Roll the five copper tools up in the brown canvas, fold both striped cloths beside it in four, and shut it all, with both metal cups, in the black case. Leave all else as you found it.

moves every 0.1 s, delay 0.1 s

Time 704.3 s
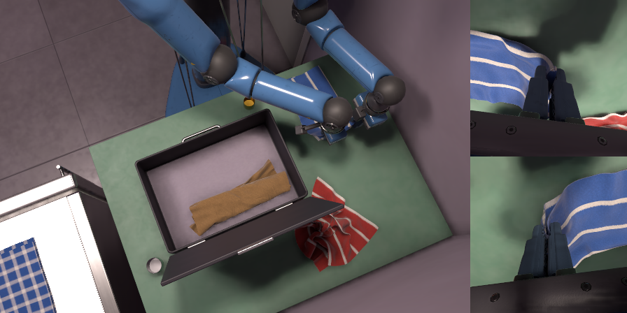C578 R570813337510599504461500592008e490751365 L592813346490599496538500408010e552764413

R499474500e500479500 L500474501e501479499
R499475499e500480500 L501475500e501479499
R500480499e500480500 L501479500e501480499
R500482500e501480500 L500482500e500480499
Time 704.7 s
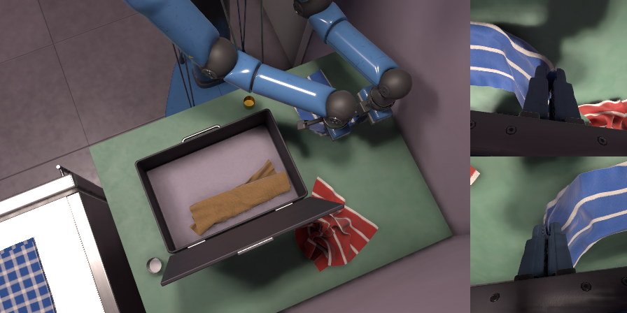C578 R570802337510599504461500592008e490741365 L592803346490599496538500408010e553755413

R499481500e500480500 L500481500e500480500
R499480500e500480500 L500480500e501480499
R499480500e500480500 L500480500e501480499
R499482500e500480500 L500482500e500480500
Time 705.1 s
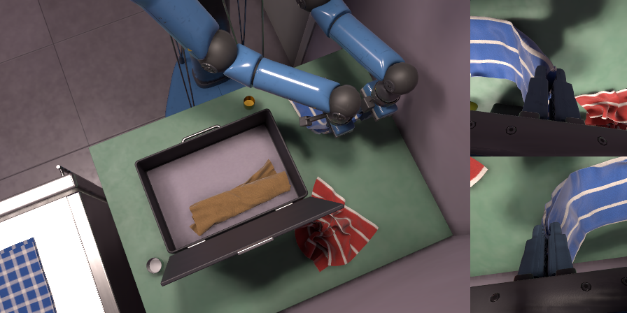C578 R570794337510599504461500592008e490733365 L592794346490599496538500408010e553746413

R500488500e500481500 L501487501e500481500
R500495500
hold
hold
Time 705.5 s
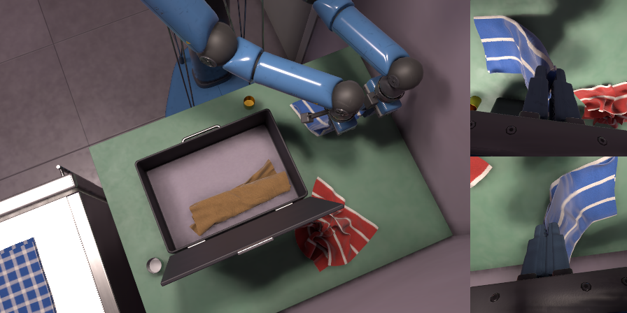C578 R570790337510599504461500592003e490728365 L592790346490599496538500408009e552742413

hold
R500499500500500500490
hold
R499498500499500500500 L499497500
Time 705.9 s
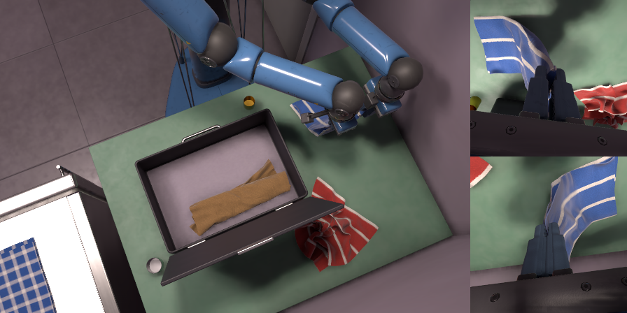C578 R570790337510599504461500592003e490728365 L592790346490599496538500408009e552742413

R499491501498500499500 L499490501498500499500
R499484502496500499500 L499484501497500499500
R499481502496501499500 L499481502496500499500
R499480502496500499500 L499480502496500498500
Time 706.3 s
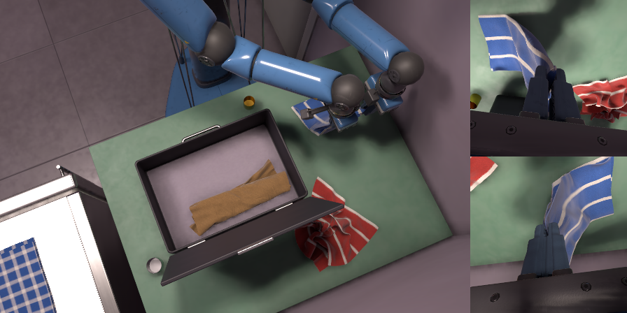C578 R570784337512599499462505592003e489729367 L592784346492599491538495408009e551742415

R499481502496500499500 L499480502496500498500
R499481501495500498500 L500480501496500498500
R500480499495500498500 L500481499496500498500
R501480498495500498500 L501480497496500498500
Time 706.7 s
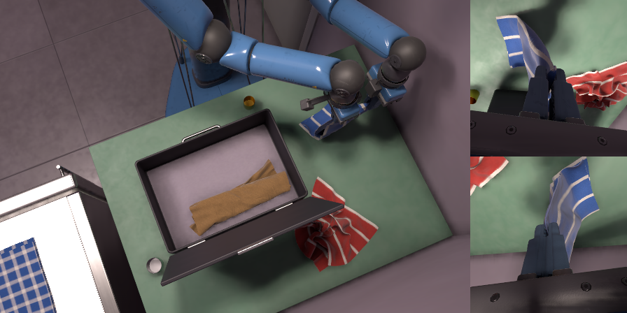C578 R569775337515599493462513592003e487731369 L592775347495599485538488408009e550742417

R502480497495500498500 L501479496496500498500
R502480497495500498500 L502479496495500498500
R501479496495500499500 L502480497495500498500
R501479496495500498500 L501479497495500498500
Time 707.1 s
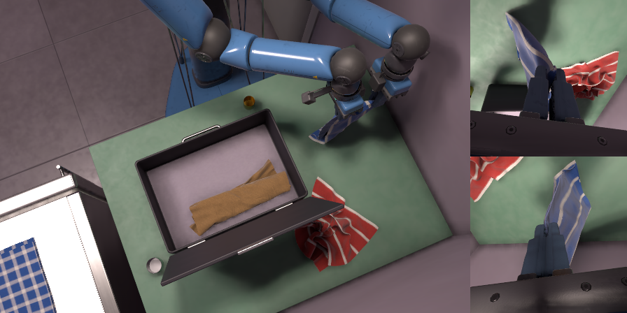C578 R570766336517597485462520590003e487731370 L593766345498597478538480410009e550742417

R502478494495500498500 L501478494495500498500
R502478492494500498500 L502478491494500498500
R502477490494500497500 L502478490494500498500
R502477490494500497500 L502478490494500498500
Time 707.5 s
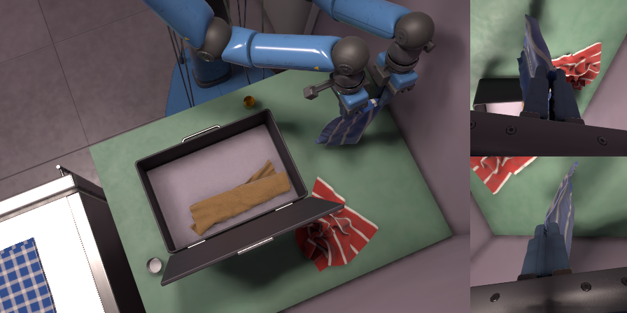C578 R571756333521595477463529588003e488730370 L593756342502595469537471412009e552742415

R502478491493500498500 L502477491494500497500
R501479491493500498500 L501478491494500497500
R498480491494500498500 L497480491494500498500
R494482490495501498500 L494483490495500498500
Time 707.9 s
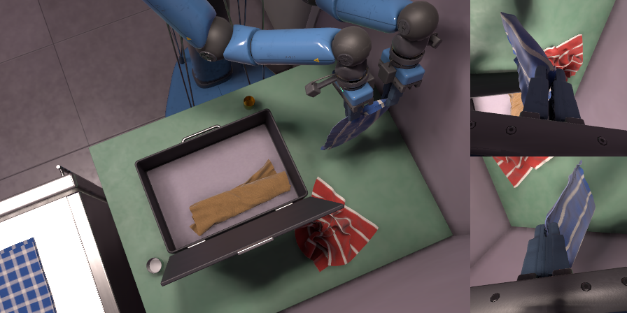C578 R571747328524592468464539585003e489729370 L593747337505592461536461415009e553741412

R493484490495501498500 L494484490495500498500
R493484490495500498500 L494484489495500498500
R493484489495500498500 L493483489495500498500
R494484489495500498500 L493483490496500498500
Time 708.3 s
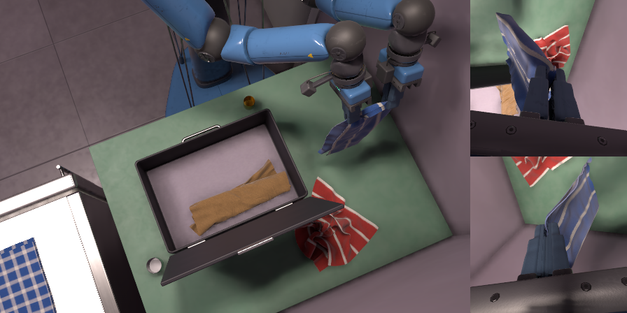C578 R568740324527588461466546582003e488730369 L591739333508588454534454418009e554741410

R494484490495500498500 L494483490496500498500
R492485491496500498500 L493486490496500499500
R487491491 L487492491
R482496491 L482497492499500499500
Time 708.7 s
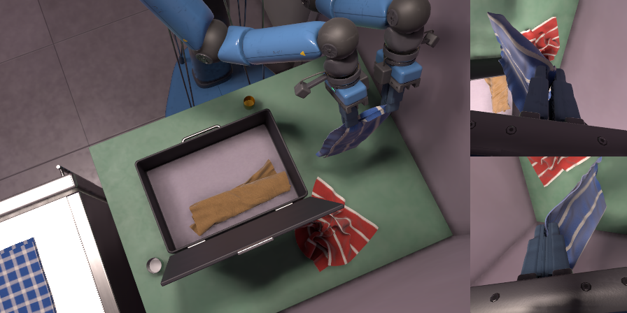C578 R564734320529585457467551579003e487731368 L587734328510586450534449421009e554740407

R479499492 L479499492
R479500492 L479499492
R480499491 L480499492501500500500
R480500492500499500500 L480499492
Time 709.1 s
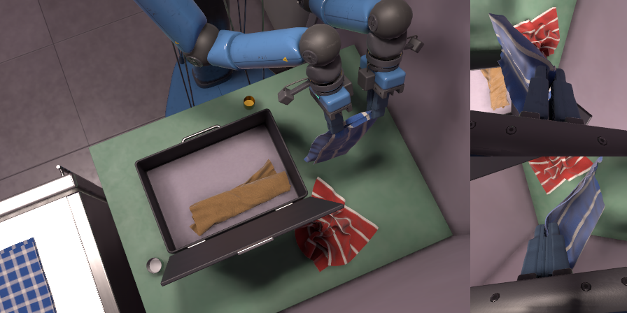C578 R555733316529585457467551579003e481733367 L578733325511586450533449421009e552741406

R481500492 L481500492
R480500492501500499500 L481500491
R480499492 L480499491
R479499492 L479499492501500500500
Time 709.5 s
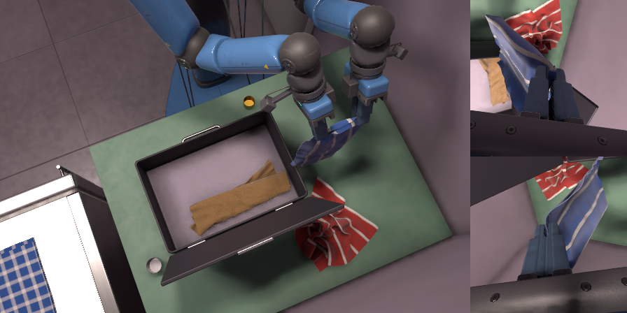C578 R546733312531585458467551580003e476735367 L569733321511586450533449420009e550740404

R480499492 L479499492
R480499492 L480499492
R480500491500499500500 L480500492500499500500
R481500492 L480500492500499499500
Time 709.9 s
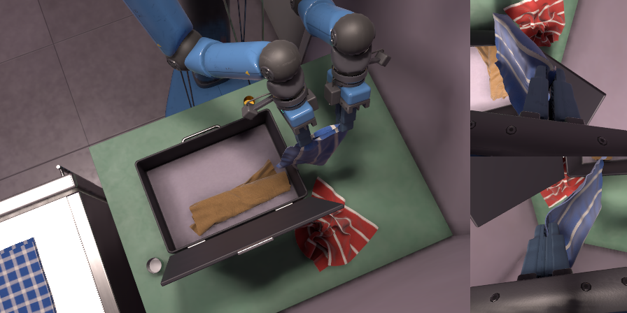C578 R537733308531585459467551580003e471737366 L560733317512586451534450420009e547740402

R480499492501500500500 L480499492
R479500492 L480499492501500500500
R478501492501500499500 L479501493
R478502493 L478502494501500500500
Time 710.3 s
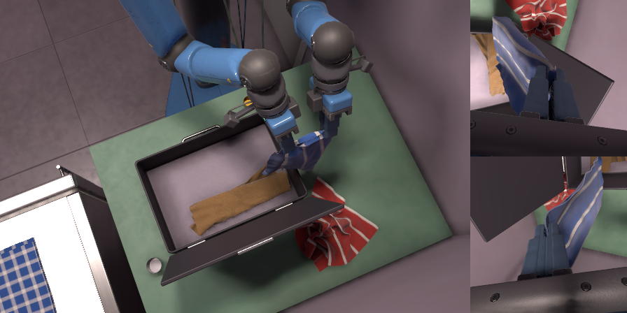C578 R528734305532586460467550580003e466738366 L551733314513587452534450420009e544739398

R477502494501500500500 L477503494502500500500
R477502494501499500500 L477503494
R478503494501499499500 L477502494501499499500
R478503494501500500500 L477502494501499499500
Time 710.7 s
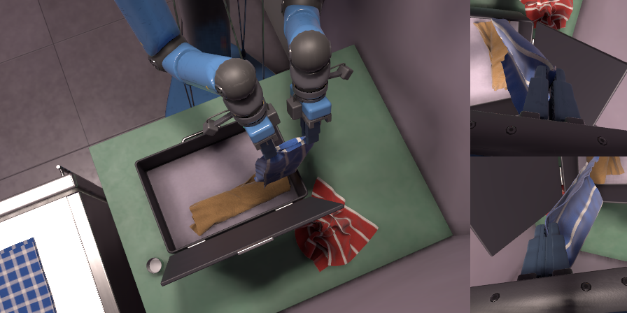C578 R518735302533586462467549581003e460740367 L540735311514588454534452419009e541738396

R477502494501500500500 L477503494502500500500
R479502494 L480502494502500500500
R488501497501500500500 L489501497
L497500500
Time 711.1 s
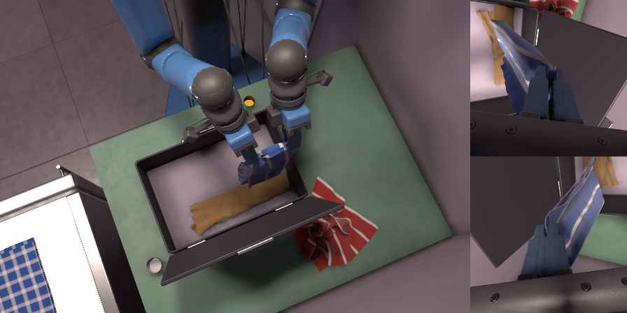C578 R509736300533587463467547582003e457740368 L532736308515589456534454418009e537737393

hold
hold
hold
hold
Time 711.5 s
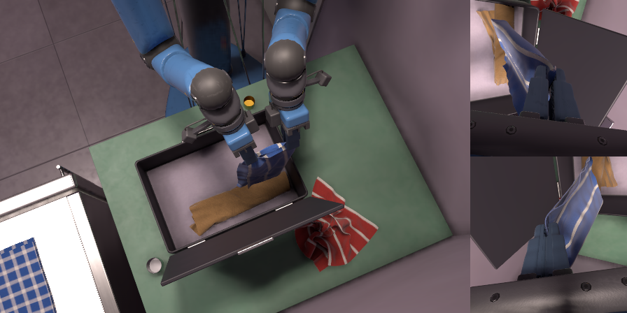C578 R510736300533587463466547582003e457740368 L533736309514588456534454418009e538737393

hold
hold
R500500500 L500500500
hold
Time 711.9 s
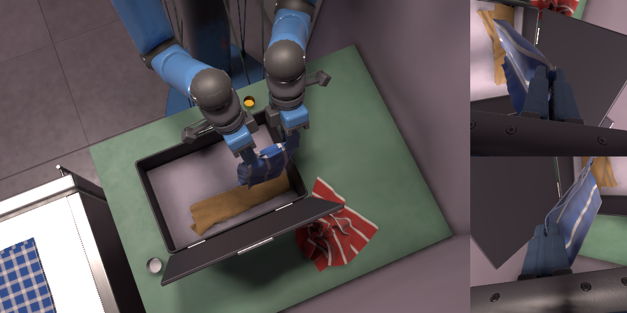C578 R510736300533587463467547582003e457740368 L532736308515588456534453418009e538737393

hold
hold
hold
hold
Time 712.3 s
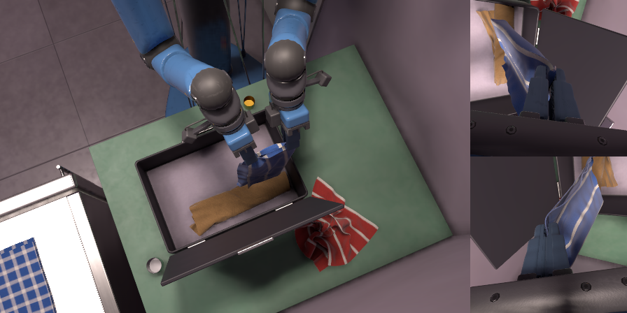C578 R510736300533587463467547582003e457740368 L532736308515588456534453418009e538737393

hold
hold
R502509495502499500500 L502509495502500500500
R504517489503499500500 L504518490503499501500
R504520487503500501500 L505520487503499501500
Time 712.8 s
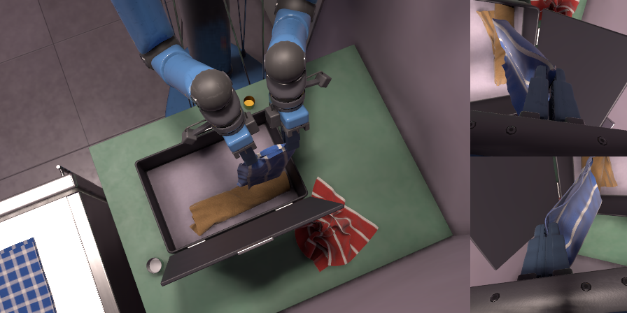C578 R510738298533588466466545582003e457740367 L533739307515589458534455417009e538737392

R504520487503500501500 L505520487503500501500
R505520487504500500500 L505520488504500501500
R504520490504500500500 L504520490504500501500
R500520499504500501500 L500520499504500501500
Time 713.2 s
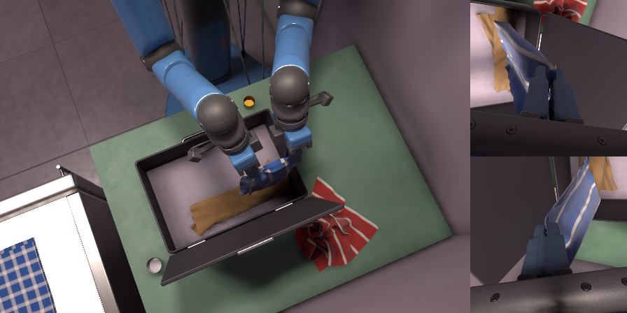C578 R512748292533590471465540585003e457740365 L535748301513592463535461415009e539736390

R496520508505500501500 L496520508505499501500
R494519512505499501500 L494519512505499501500
R494518512505499501500 L494519513505500501500
R494517513505500501500 L494516513505500501500
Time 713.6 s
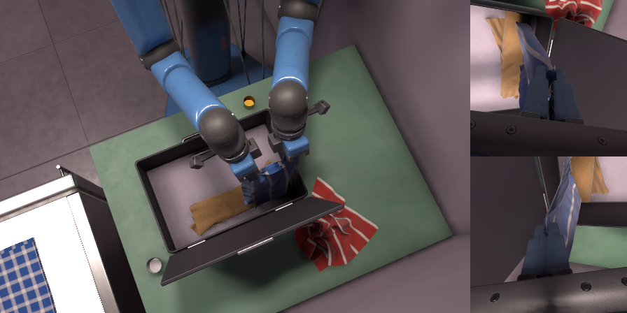C578 R511757295531592478464533587003e455741368 L534757304512595470537467413009e539737393

R494514514504500501500 L493514514505500501500
R494512515504500501500 L493512515504500501500
R494512515504500501500 L494512515504500501500
R493512515504499501500 L494512515504500501500
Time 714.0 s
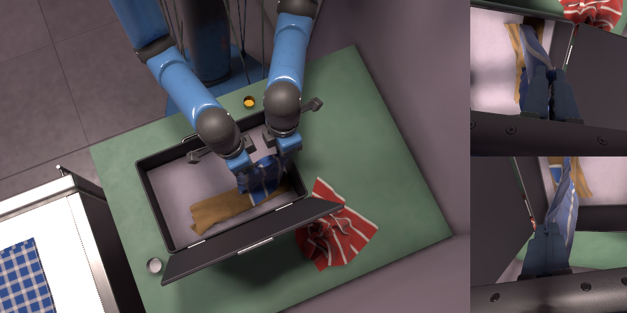C578 R508763302530594484464527589003e452742373 L531763310511596476537474411009e539738397

R493512515504499501500 L493512515504500501500
R493513516504500501500 L493513516504500501500
R494514516504500501500 L493514516504500501500
R494515516503500501500 L494514515503500501500
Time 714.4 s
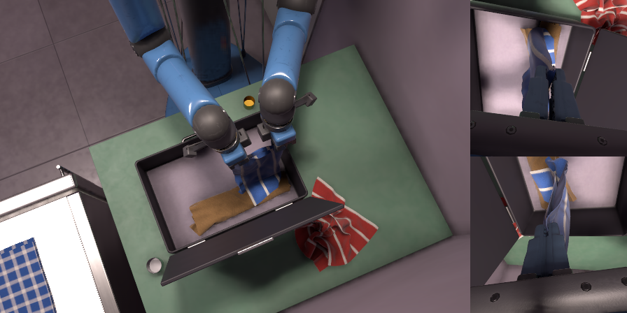C578 R505769308529595490463521590003e449742378 L528769317510598482538480410009e539739401

R493515515503500501500 L494515515503500501500
R493515515504500501500 L493515516503500501500
R494515515504500501500 L493515516504500501500
R494515516503500501500 L494515516504500501500
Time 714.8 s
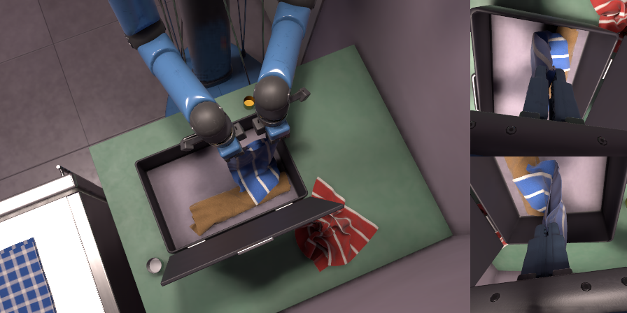C578 R502776315527596495462516591003e445743384 L525776324508599487538484409009e540741406

R493515516503500501500 L494515516503500501500
R493516515503500501500 L494515515503500501500
R494516515503500501500 L494515514503500501500
R495515514503500501500 L494516514503500501500
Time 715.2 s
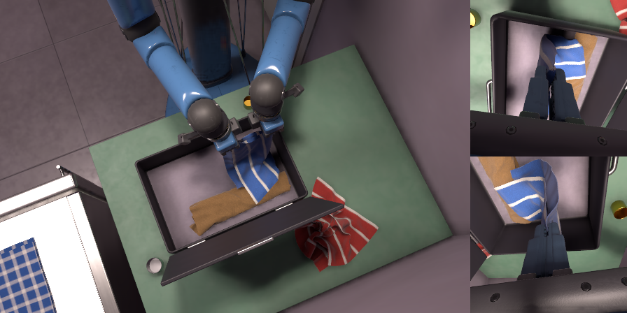C578 R499783322526597499462511592003e442742389 L522783331507599492538490408009e541742411

R494516514504500501500 L494516514503500502500
R494516514504500501500 L494516514503500502500
R494516514503500501500 L494516514504500501500
R494516514503500502500 L494516515504500501500
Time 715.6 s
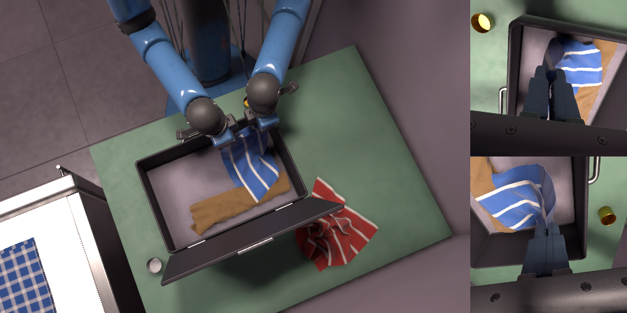C578 R497790328525597504462505592003e439742393 L520790337505600496538495408009e542742415

R494514513503500502500 L494514514503500502500
R496508508 L497509508
R499503503 L499503503
hold
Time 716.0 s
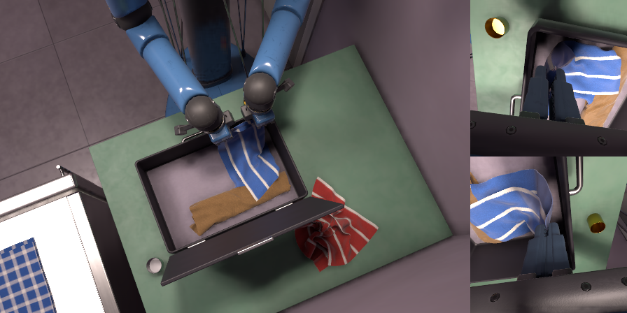C578 R495795333523597507462502593003e438742395 L518795342503600500538499408009e542742417

hold
hold
R500499500
hold
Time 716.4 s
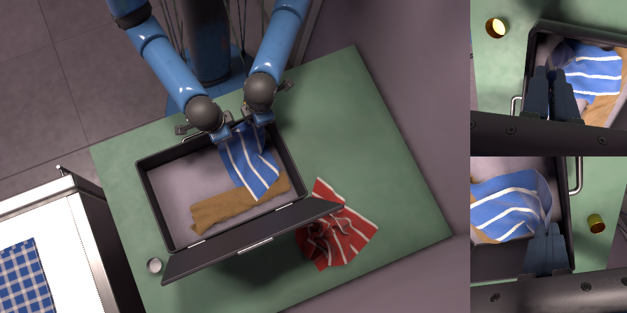C578 R495795333523597507462502593003e438742395 L518795342503600500538499408009e542742417

R501496499 L501496499
R502489497498500500500 L502489496498500500500
R503483494497500501500 L502483494497500500500
R503481494497500501500 L503481494497500501500
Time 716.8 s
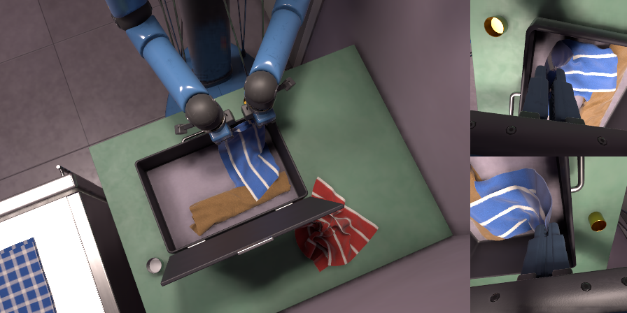C578 R496791331522597505462504592003e438742394 L518791340503600498538497408009e542742417

R503481494497500501500 L503481493496500501500
R502481494497500501500 L503481494496500501500
R503481494497500501500 L503481494497500501500
R503481494497500501500 L503481494497500501500
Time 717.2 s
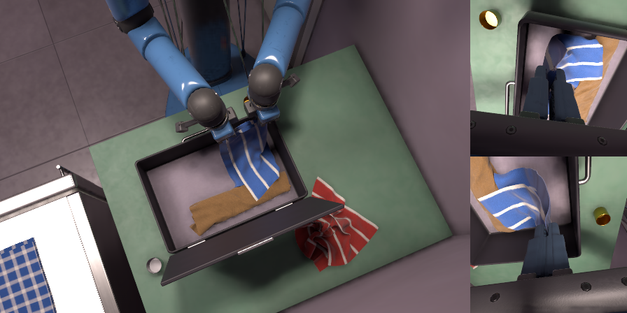C578 R497782329521598500462508592003e439742392 L520782338501600492538492408009e542742416

R503481494496500501500 L503481494497500501500
R503482494496500501500 L503482494496500501500
R502482495496501501500 L503482495496500500500
R502482495496501501500 L503482495496501500500
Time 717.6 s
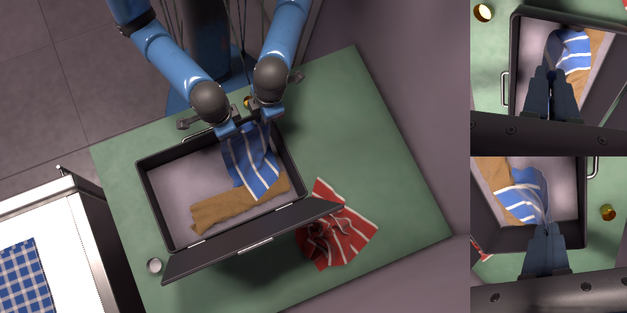C578 R498774326519598494462513592003e441742390 L521774335500599486539487409009e542742415

R503482495496500501500 L502483495496501501500
R503483495496500501500 L502483495496500501500
R502483495497500501500 L502482495496500501500
R502482495496500501500 L502482495497500501500
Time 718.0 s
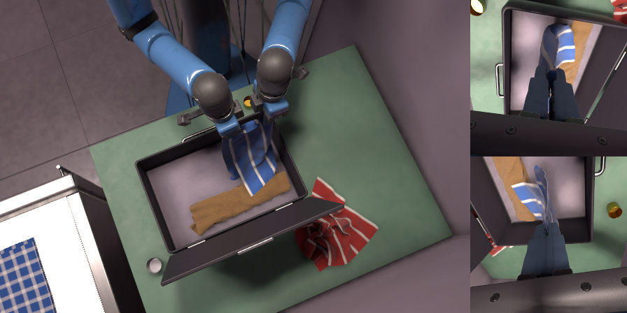C578 R499766324518598488462518591003e443742387 L522766333499598480538482409009e542742414

R502483497496500501500 L502484497497501500500
R499486502496501500500 L500486502496501500500
R497488507496501500500 L497488507496500501500
R497489509496500501500 L496489509496500501500
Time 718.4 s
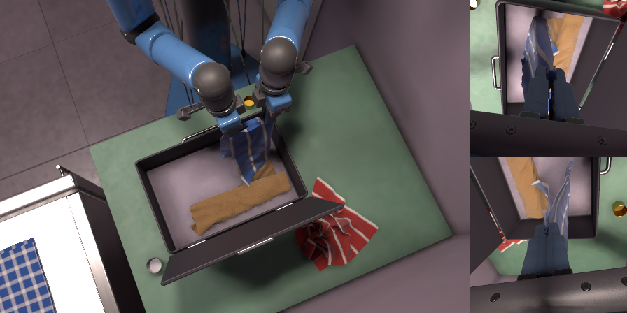C578 R499760324517597481463524590003e443742387 L522760333497597474538477410009e542742415

R496491509497500501500 L496491509497501500500
R496496509 L496496509
R496502510 L496501510
R496503510 L496503510500500501500
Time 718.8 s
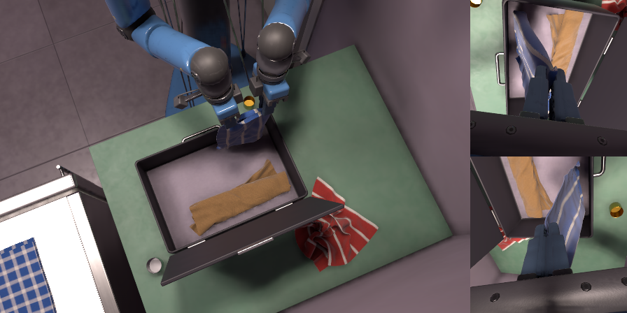C578 R497758329516596479463526589003e440742390 L520758337497596472537475411009e543742419

R496502508 L497502508
L498501505500500500500
hold
R500500500
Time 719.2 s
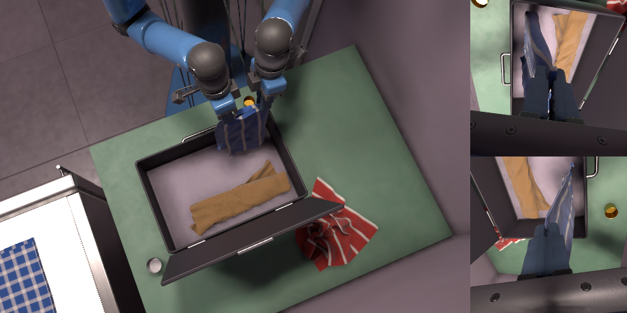C578 R496759331516596479463526589003e438742391 L519758340497596471537474411009e544742421

hold
hold
hold
hold
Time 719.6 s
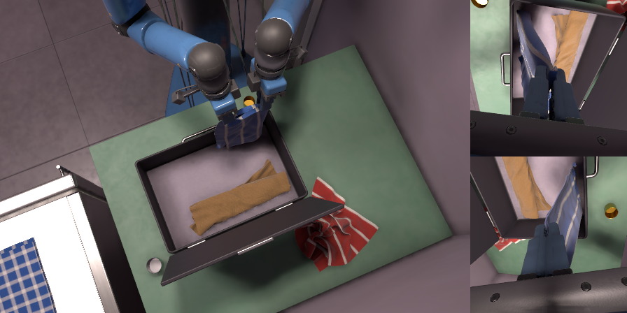C578 R497759331516596479463526589003e438742392 L519759339497596471537475411009e544742421

hold
hold
hold
hold
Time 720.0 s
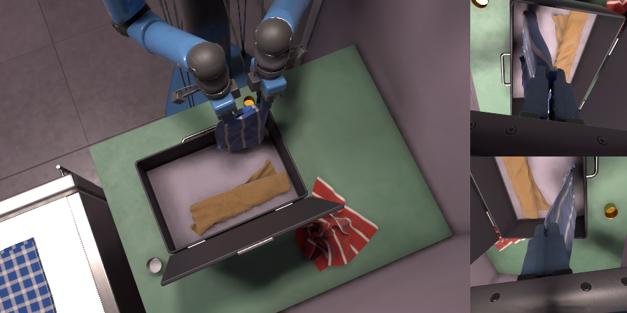C578 R497759331516596479463526589003e438742392 L519758340497596471537475411009e544742421

hold
hold
hold
hold
